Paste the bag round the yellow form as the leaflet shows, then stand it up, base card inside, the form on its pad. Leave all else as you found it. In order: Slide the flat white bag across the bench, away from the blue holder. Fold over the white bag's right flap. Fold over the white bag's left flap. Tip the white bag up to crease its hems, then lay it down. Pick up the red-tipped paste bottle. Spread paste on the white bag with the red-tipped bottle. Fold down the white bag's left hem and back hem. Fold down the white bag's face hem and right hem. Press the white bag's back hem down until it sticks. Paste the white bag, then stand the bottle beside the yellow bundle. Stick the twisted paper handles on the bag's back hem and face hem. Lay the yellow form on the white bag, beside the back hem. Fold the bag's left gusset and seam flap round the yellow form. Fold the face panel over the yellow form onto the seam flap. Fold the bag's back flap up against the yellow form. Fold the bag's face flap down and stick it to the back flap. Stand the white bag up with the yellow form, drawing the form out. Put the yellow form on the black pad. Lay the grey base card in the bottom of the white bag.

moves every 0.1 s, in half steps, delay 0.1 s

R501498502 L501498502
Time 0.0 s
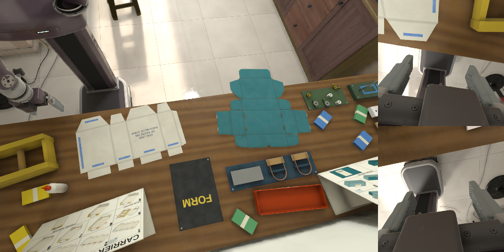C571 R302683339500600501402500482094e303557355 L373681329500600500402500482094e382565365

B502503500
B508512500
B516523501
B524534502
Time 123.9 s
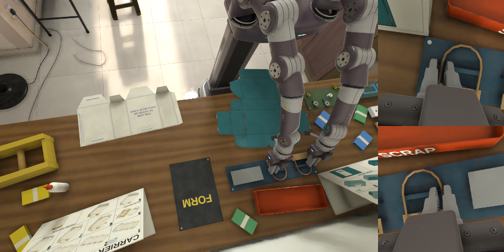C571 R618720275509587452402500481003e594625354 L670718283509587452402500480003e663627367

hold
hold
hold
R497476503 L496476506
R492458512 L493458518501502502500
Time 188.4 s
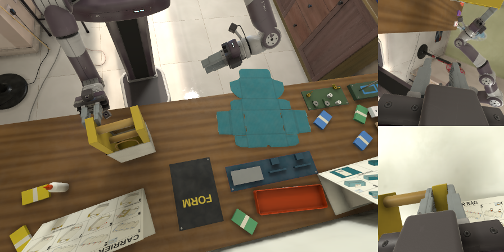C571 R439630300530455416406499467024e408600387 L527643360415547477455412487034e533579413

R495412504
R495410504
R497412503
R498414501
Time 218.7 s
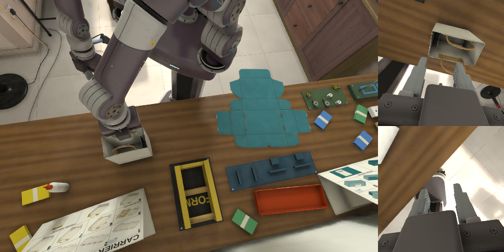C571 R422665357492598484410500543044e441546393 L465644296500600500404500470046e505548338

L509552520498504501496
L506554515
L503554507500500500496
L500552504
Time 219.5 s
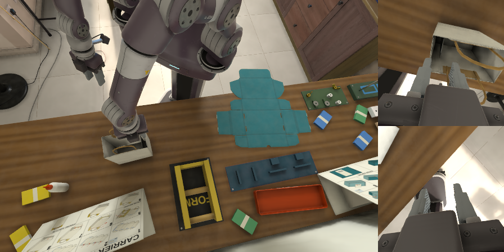C571 R422665357492598484410500543044e441546393 L466669300500600500404500473030e497558332

L501508502500500500496
hold
L501498502500500500496
hold
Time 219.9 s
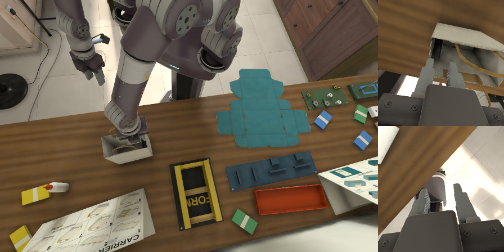C571 R422665357492598484410500543044e441546393 L466670300500600500404500473022e497559331

L503498501500500500496
hold
L503498501498500501495
hold
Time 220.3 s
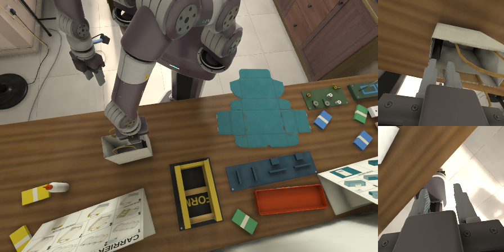C571 R422665357492598484410500543044e441546393 L466670300500600500404500473013e497558331

L501500502
L501518502
L502540504
L502552504
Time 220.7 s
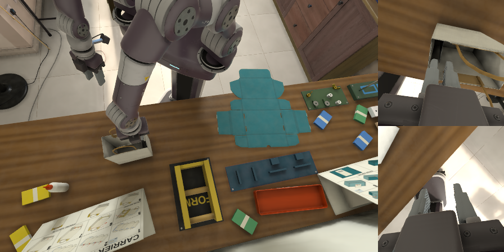C571 R422665357492598484410500543044e441546393 L466674300500600500404500473013e495561330

L501552502
L501544502
L502536504
L502534504
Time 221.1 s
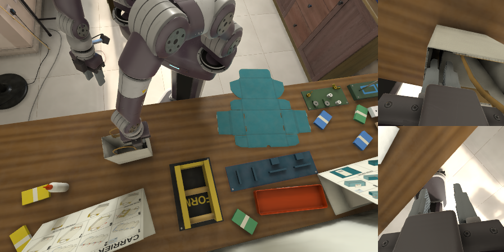C571 R422665357492598484410500543044e441546393 L466685300500600500404500473013e491568326

L501530502
L503518501
hold
hold
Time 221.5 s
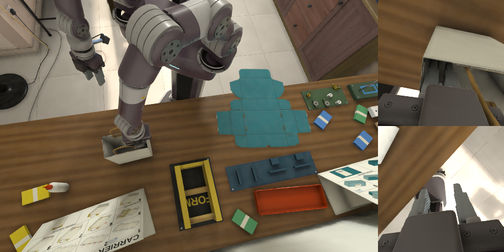C571 R422665357492598484410500543044e441546393 L466689300500600500404500473013e490571325

hold
hold
L501498502500500500497
hold
L500498500500500500497
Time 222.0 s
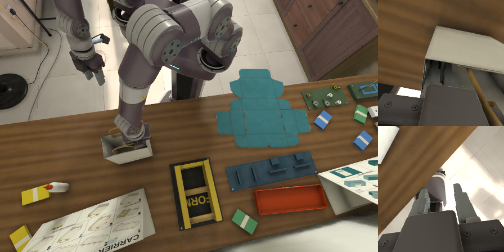C571 R422665357492598484410500543044e441546393 L466689300500600500404500473010e490571325

hold
L501498502500500500497
hold
hold
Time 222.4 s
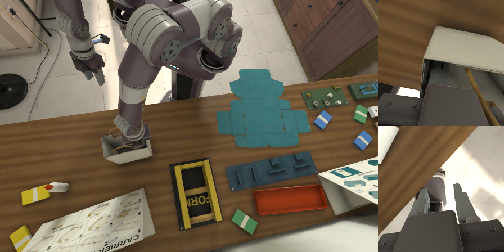C571 R422665357492598484410500543044e441546393 L466689300500600500404500473002e490571325

L503494503
L504490505500500496500
L505492507502500490506
L504498505504500489500
L503504503503500492500
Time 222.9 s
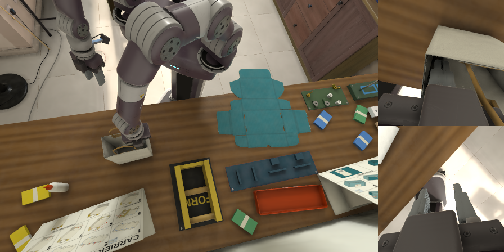C571 R422665357492598484410500543044e441546393 L466688301505600501404505473002e489571326

L503506503
L503504501
hold
hold
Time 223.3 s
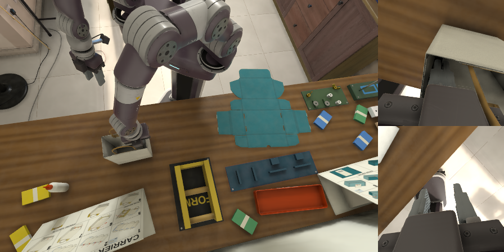C571 R422665357492598484410500543044e441546393 L467689301507600502404508473002e488572325

L503500501500500500511
hold
hold
hold
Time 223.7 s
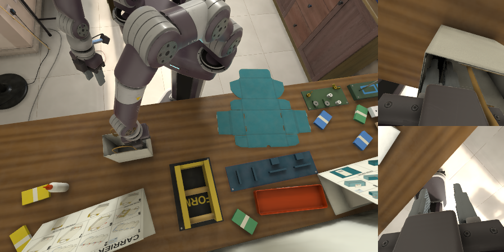C571 R422665357492598484410500543044e441546393 L467689301507600502404507473013e488572325

hold
hold
L501478502
L501456502
L501448502
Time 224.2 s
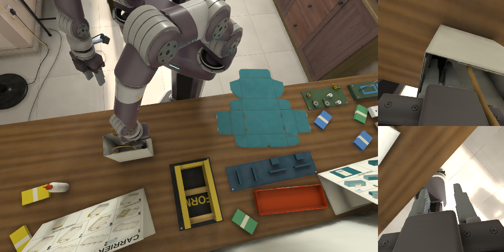C571 R422665357492598484410500543044e441546393 L467686301507600502404507473013e490569327

L503448501
L502440499499500503500
L502432499498500505500
L501418497497500508500
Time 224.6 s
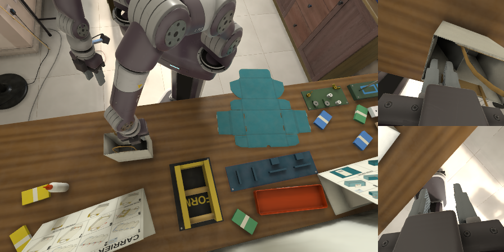C571 R422665357492598484410500543044e441546393 L467674301505600501404506473013e495560331

L503412497498500510500
L502442499499500507500
hold
hold
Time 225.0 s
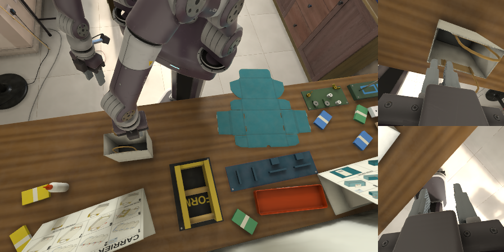C571 R422665357492598484410500543044e441546393 L467659300500600499404499473013e501553335

L500500500
L503494501500500500540
L507470497500498500540
L511446491500498500540
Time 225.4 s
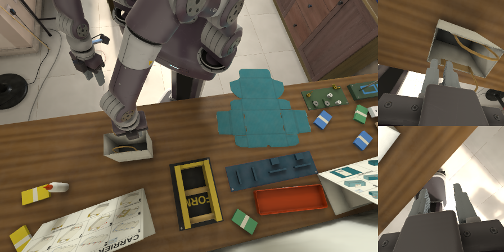C571 R421665357492598484410500543044e441546393 L467659300500600500404500473030e502551336

L510434487500500500514
L505432487
L500434485
L498438486
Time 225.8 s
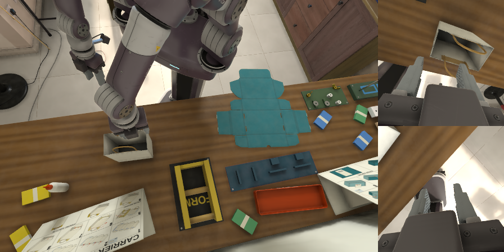C571 R422665357492598484410500543044e441546393 L468644297500600499404499473060e507546339

L499462492
L502486499
hold
hold
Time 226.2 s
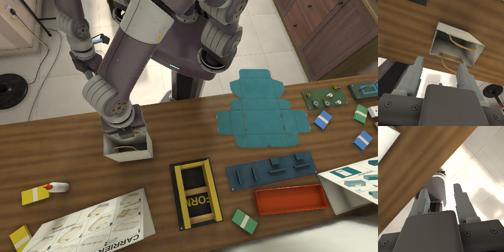C571 R422665357492598484410500543044e441546393 L468638295500600500404500472060e508545340

hold
hold
hold
hold
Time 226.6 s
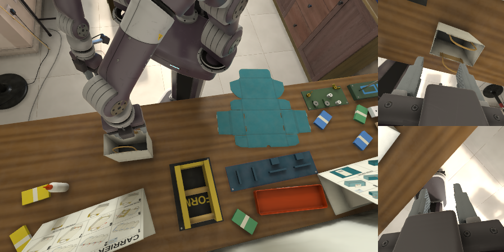C571 R422665357492598484410500543044e441546393 L468638295500600500404500472060e508545340

hold
hold
hold
hold
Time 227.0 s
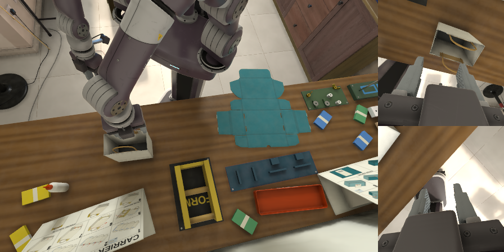C571 R422665357492598484410500543044e441546393 L468638295500600500404500472060e508545340

done
